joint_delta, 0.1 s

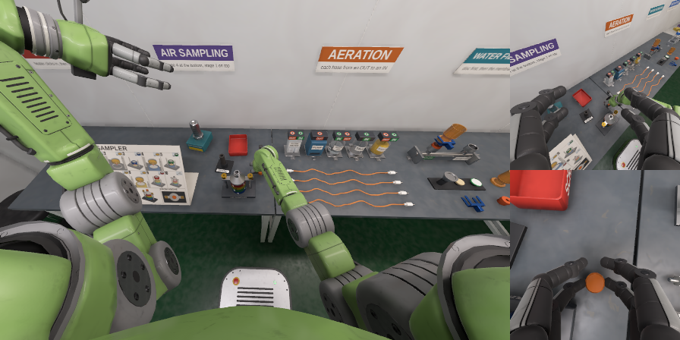R joints -21 3 65 15 13 -68 121, 638 -10 40, 43 7 -90, 17 -99 0, 17, tips 18 -18 145, 18 16 145, -18 21 147, -18 -22 147. L joints 34 17 95 46 133 -160 137, 517 251 594, 62 -54 -57, -66 -75 0, 85, tips 18 50 147, 18 -50 147, -18 -50 147, -18 50 147. Torso joints 748. Base. Camera 106 4 784, 57 2 -82, 3 -100 0

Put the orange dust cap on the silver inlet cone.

R515473562512567449409501t500500500i500500500m500492498r500507498 L500500500500500500500501t500500500i500500500m500500500r500501500 B500500500
